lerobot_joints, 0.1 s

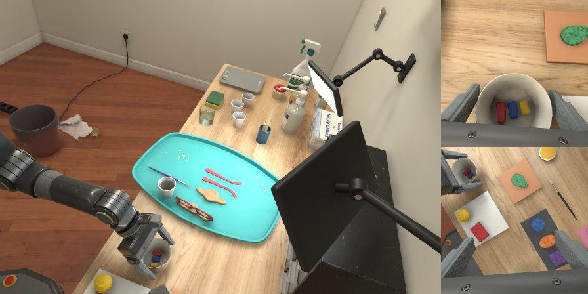R joints 52 -16 71 9 -113 144, 598 44 258, 3 26 -96, 90 -43 -9, 110. L joints 4 8 93 9 -60 -1, 541 279 31, 59 -2 -81, -4 -100 0, 94. Torso joints 793. Camera 697 -33 814, -12 70 -70, 94 30 14
{"right_j1.pos": 52.0, "right_j2.pos": -15.8, "right_j3.pos": 70.5, "right_j4.pos": 9.2, "right_j5.pos": -112.5, "right_j6.pos": 143.7, "right_grip.pos": 100, "left_j1.pos": 3.7, "left_j2.pos": 8.5, "left_j3.pos": 92.7, "left_j4.pos": 9.2, "left_j5.pos": -59.7, "left_j6.pos": -1.0, "left_grip.pos": 85, "t1.pos": 793.2}

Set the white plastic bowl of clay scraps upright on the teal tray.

{"right_j1.pos": 52.0, "right_j2.pos": -15.8, "right_j3.pos": 70.5, "right_j4.pos": 9.2, "right_j5.pos": -112.5, "right_j6.pos": 143.7, "right_grip.pos": 100, "left_j1.pos": 3.7, "left_j2.pos": 8.5, "left_j3.pos": 92.6, "left_j4.pos": 9.3, "left_j5.pos": -59.6, "left_j6.pos": -1.0, "left_grip.pos": 82, "t1.pos": 793.2}
